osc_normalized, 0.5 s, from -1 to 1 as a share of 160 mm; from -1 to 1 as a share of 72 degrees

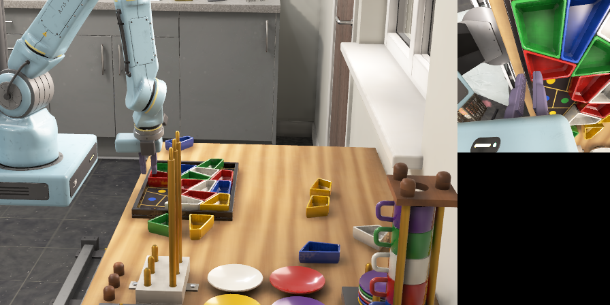R 369 -43 52, 2 19 -98, 100 3 2, 13. Base. Camera 633 -1724 678, -5 94 -33, 100 5 1

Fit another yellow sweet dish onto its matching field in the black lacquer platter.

[0.172, -0.273, 0.045, -0.032, -0.007, 0.414, 0.64, 0.000, 0.000, 0.000]
